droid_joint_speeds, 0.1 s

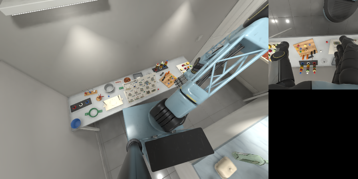R joints 65 41 12 119 -21 22 -131, 384 -455 343, 0 0 -100, -10 100 0, 152, tips 0 -92 176, 30 90 178, 0 90 178, -30 90 178. Torso joints 890. Base. Camera 1 189 1171, 44 -10 -89, -22 -97 0

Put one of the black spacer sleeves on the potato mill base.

[-0.03, 0.03, -0.03, 0.00, 0.01, -0.03, 0.00, 0.00, 0.000, 0.000, 0.000, 0.000, 0.000, 0.000, 0.000, 0.000, 0.000, 0.000, 0.000, 0.000, -0.097, 0.000, 0.000, 0.00]
